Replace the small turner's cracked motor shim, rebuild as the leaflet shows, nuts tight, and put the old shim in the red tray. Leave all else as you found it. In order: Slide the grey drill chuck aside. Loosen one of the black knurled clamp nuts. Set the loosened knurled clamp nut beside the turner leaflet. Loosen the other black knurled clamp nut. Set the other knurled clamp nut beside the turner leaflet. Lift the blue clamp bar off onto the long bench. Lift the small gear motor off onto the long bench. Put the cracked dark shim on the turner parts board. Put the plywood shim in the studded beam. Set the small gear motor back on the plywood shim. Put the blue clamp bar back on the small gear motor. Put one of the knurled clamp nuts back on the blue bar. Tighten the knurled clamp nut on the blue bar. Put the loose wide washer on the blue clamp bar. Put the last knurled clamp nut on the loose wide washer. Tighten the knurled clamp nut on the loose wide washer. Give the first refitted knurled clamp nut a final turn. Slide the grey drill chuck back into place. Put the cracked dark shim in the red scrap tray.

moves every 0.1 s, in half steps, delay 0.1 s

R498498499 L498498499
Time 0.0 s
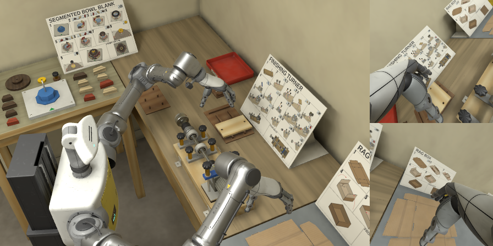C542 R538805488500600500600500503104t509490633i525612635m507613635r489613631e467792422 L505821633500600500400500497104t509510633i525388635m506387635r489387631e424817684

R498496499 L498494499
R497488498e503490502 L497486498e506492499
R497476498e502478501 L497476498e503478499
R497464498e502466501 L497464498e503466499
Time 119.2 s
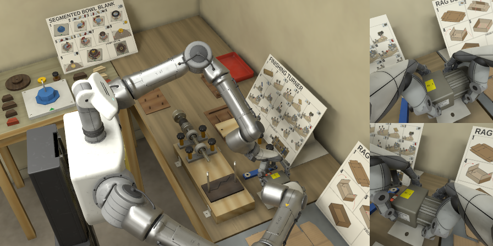C542 R561863543483591539592500540078t511504634i524599635m506598635r488597631e512810433 L555857559513594468408500461084t511499633i526398635m507398635r489454561e488752618

R497480501t499493500i501509500m500509500r500509500 L497480501t499504501i499493500m500493500r500501506
R497462501m500505500r500505500 L497462501i499499500m500499500r500501506
R497444501t500499500i500501500m500501500r500501500 L496444502t500498500i500503500m500503500r500501505
R496438502t500501500i500498500m500498500 L496436502i500503500m500503500r500501504
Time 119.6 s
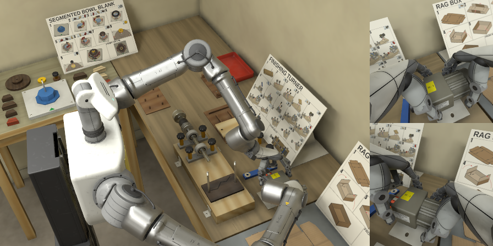C542 R561856543483591539592500539093t510497634i525607636m506606635r488605631e513807432 L555851559513594468408500461094t510503634i526393636m507393635r489456569e487747619

R497444501i500497500 L497444501i500503500m500503500
R497460501i500497500 L497460501
R499478502 L499480502
Li500501500
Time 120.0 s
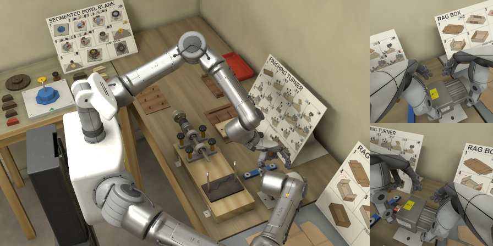C542 R561848543483591539592500539089t510498634i525604636m506604635r488604631e514802432 L555842559514594469408500461090t510502633i526396636m507396635r489456571e484741620

hold
hold
hold
hold
L494498501
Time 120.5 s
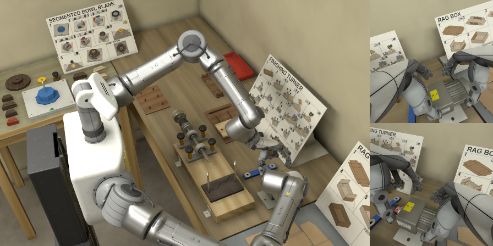C542 R561848543483591539592500540089t510498634i525603636m506604635r488604631e514802432 L555842559513594468408500461089t510502633i525397636m507396635r489456571e484741620

hold
hold
R497496501 L496496502
R496488500 L494486501501492503500t500501500i500499500
R494478499498498499500 L490476501501484506500i500498500m500499500e500480481
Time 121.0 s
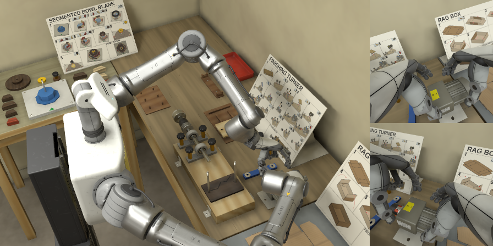C542 R561847543483591539592500540089t510498634i525603636m506604635r488604631e514802432 L554841559513594469409499459090t510502633i525396636m507396635r489456571e484740620

R493474496 L485462498504476509500t500502500i500498500m500498500
R493472493497498501500 L482452496504470512500m500499500
R493464493497496501500 L479446496504466512500t500502500i500498500m500498500
R491456495496494500500 L478446498503464514500i500499500
